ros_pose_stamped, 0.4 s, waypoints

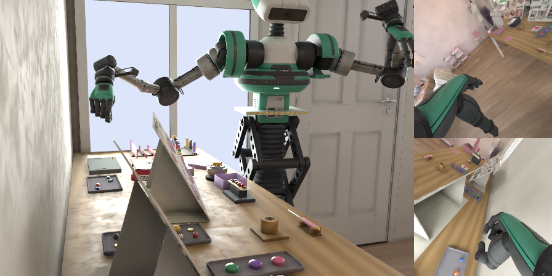R 287 -691 236, 0 0 -100, 100 -6 0, 9, tips 17 29 106, 18 64 108, 7 44 74, -10 40 66, -21 39 60. L 434 275 439, 0 0 -100, -100 0 0, 96, tips 15 12 123, 21 -106 124, 4 -106 125, -13 -107 122, -28 -104 102. Base. Camera 1620 -643 391, -97 21 -15, 21 98 1
right_pose: {position: {x: 0.2874, y: -0.6907, z: 0.2359}, orientation: {x: -0.729, y: -0.685, z: -0.003, w: 0.001}}
right_gripper: {position: 0.0095}
right_thumb: {thumb_x: 0.0173, thumb_y: 0.0294, thumb_z: 0.1061}
right_index: {index_x: 0.0176, index_y: 0.0641, index_z: 0.1083}
right_middle: {middle_x: 0.0067, middle_y: 0.0437, middle_z: 0.0742}
right_ring: {ring_x: -0.0097, ring_y: 0.0399, ring_z: 0.0661}
right_little: {little_x: -0.0212, little_y: 0.0391, little_z: 0.0596}
left_pose: {position: {x: 0.4341, y: 0.2747, z: 0.4388}, orientation: {x: 0.707, y: -0.708, z: -0.001, w: 0.000}}
left_gripper: {position: 0.0960}
left_thumb: {thumb_x: 0.0150, thumb_y: 0.0120, thumb_z: 0.1231}
left_index: {index_x: 0.0211, index_y: -0.1057, index_z: 0.1242}
left_middle: {middle_x: 0.0040, middle_y: -0.1062, middle_z: 0.1253}
left_ring: {ring_x: -0.0126, ring_y: -0.1069, ring_z: 0.1215}
left_little: {little_x: -0.0282, little_y: -0.1044, little_z: 0.1022}
base: {forward: 0.0000, left: 0.0000, turn_left: 0.000}

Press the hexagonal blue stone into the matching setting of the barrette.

right_pose: {position: {x: 0.2594, y: -0.7418, z: 0.0769}, orientation: {x: -0.850, y: -0.527, z: 0.001, w: -0.002}}
right_gripper: {position: 0.0087}
right_thumb: {thumb_x: 0.0173, thumb_y: 0.0293, thumb_z: 0.1062}
right_index: {index_x: 0.0176, index_y: 0.0635, index_z: 0.1083}
right_middle: {middle_x: 0.0067, middle_y: 0.0438, middle_z: 0.0743}
right_ring: {ring_x: -0.0097, ring_y: 0.0400, ring_z: 0.0657}
right_little: {little_x: -0.0211, little_y: 0.0394, little_z: 0.0595}
left_pose: {position: {x: 0.4340, y: 0.2747, z: 0.4389}, orientation: {x: 0.707, y: -0.708, z: -0.001, w: 0.000}}
base: {forward: 0.0000, left: -0.0001, turn_left: 0.000}
